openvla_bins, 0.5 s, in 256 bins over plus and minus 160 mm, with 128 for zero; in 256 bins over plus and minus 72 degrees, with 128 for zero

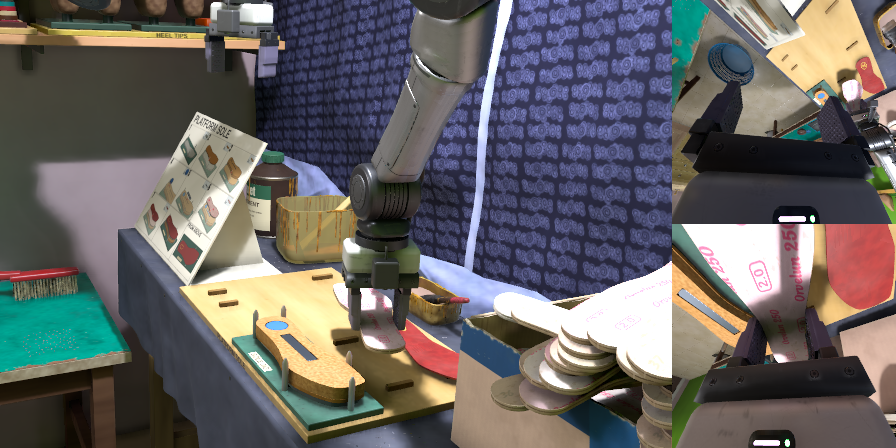R 55 124 1014, -4 96 27, 99 1 12, 49. L -160 -264 1280, -5 96 27, 88 17 -45, 94. Camera 493, 5 -96 -27

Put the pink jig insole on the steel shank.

108 126 130 126 188 145 113 128 128 128 128 128 128 255
